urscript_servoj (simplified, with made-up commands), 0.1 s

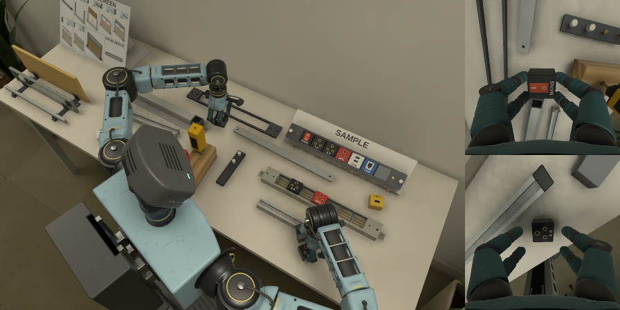R joints 82 68 -95 128 -101 82 -5, 373 -230 791, 0 0 -100, -40 -92 0, 57, tips 19 -37 131, 19 37 131, -19 37 131, -19 -37 131. L joints 91 64 -93 100 -90 88 -117, 479 312 846, -1 0 -100, -89 -45 1, 37, tips 19 25 130, 19 -28 131, -19 -28 131, -19 25 131. Torso joints 592. Base. Camera -33 -372 1902, 34 42 -84, 74 -67 -3
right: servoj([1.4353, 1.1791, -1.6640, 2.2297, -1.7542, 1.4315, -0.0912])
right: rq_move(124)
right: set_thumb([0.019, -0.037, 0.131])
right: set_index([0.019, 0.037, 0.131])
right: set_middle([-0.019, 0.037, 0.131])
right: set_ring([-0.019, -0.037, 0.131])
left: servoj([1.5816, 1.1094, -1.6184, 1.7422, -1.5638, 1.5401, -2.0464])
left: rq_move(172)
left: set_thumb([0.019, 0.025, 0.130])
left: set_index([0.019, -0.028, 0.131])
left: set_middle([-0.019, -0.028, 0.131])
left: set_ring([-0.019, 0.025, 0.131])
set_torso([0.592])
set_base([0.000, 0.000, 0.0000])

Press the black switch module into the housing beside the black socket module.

right: servoj([1.4188, 1.1765, -1.6758, 2.2229, -1.7692, 1.4142, -0.1011])
right: set_thumb([0.019, -0.036, 0.131])
left: servoj([1.5891, 1.0065, -1.6252, 1.8901, -1.5708, 1.5303, -1.7960])
left: rq_move(206)
left: set_thumb([0.019, -0.008, 0.113])
left: set_index([0.019, 0.024, 0.097])
left: set_middle([-0.019, 0.024, 0.097])
left: set_ring([-0.019, -0.024, 0.099])
